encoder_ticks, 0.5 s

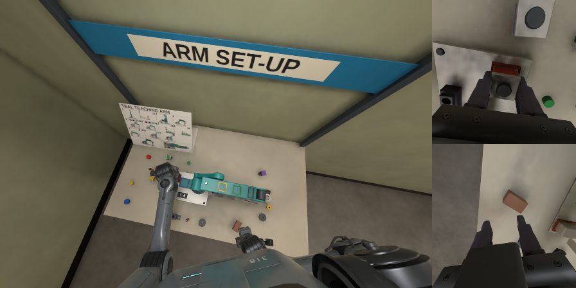R joints -15 34 -89 121 75 -76 -76, 31 -110 874, 0 0 -100, 100 0 0, 45. L joints -4 -3 -7 85 19 -80 -124, 391 207 801, 0 0 -100, 93 -37 0, 42. Torso joints 596. Base. Camera 215 -11 1703, 36 -7 -93, -19 -98 0
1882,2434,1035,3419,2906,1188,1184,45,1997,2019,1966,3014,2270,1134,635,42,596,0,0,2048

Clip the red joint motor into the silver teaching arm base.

1881,2434,1036,3418,2904,1189,1185,45,1998,2020,1965,3016,2269,1132,637,53,597,0,0,2048
